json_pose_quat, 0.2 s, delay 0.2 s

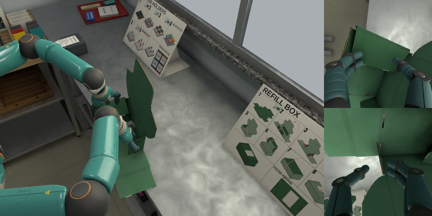R 587 -135 104, 38 13 -91, 6 98 17, 40, tips 0 -29 146, 12 28 147, -12 27 147. L 584 77 99, 21 25 -94, 96 11 25, 68, tips 0 43 146, 12 -43 147, -12 -42 146. Base. Camera 333 -738 948, 37 59 -72, 84 -54 0
{"right": {"position": [0.587, -0.135, 0.104], "rotation": [0.191, 0.046, 0.977, 0.077], "gripper": 0.040, "thumb": [0.000, -0.029, 0.146], "index": [0.012, 0.028, 0.147], "middle": [-0.012, 0.027, 0.147]}, "left": {"position": [0.584, 0.077, 0.099], "rotation": [0.002, -0.645, -0.745, -0.169], "gripper": 0.068, "thumb": [0.000, 0.043, 0.146], "index": [0.012, -0.043, 0.147], "middle": [-0.012, -0.042, 0.146]}, "base": [0.000, 0.000, 0.000]}

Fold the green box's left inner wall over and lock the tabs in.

{"right": {"position": [0.595, -0.123, 0.078], "rotation": [0.186, 0.093, 0.975, 0.072], "gripper": 0.034, "thumb": [0.000, -0.027, 0.146], "index": [0.012, 0.026, 0.146], "middle": [-0.012, 0.025, 0.146]}, "left": {"position": [0.577, 0.100, 0.131], "rotation": [-0.074, -0.466, -0.874, -0.115], "gripper": 0.074, "thumb": [0.000, 0.046, 0.146], "index": [0.012, -0.046, 0.146], "middle": [-0.012, -0.045, 0.146]}}
